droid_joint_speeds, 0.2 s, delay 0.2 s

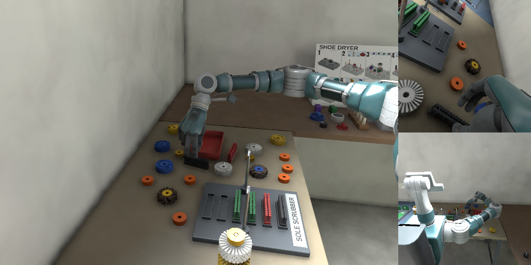R joints 87 51 -88 70 120 -69 -61, 617 -225 62, 1 0 -100, 27 96 0, 26, tips 15 28 125, 24 69 125, 6 68 126, -10 40 66, -21 39 59. Torso joints 589. Base. Camera 501 574 538, 12 -88 -45, -99 -14 1

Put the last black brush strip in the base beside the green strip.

[-0.07, -0.01, 0.01, -0.02, -0.01, 0.03, -0.05, 1.00, 0.001, 0.026, 0.000, 0.000, -0.019, 0.000, 0.000, -0.020, 0.000, 0.000, 0.000, 0.000, 0.000, 0.000, 0.000, 0.000, 0.000, 0.000, 0.00]
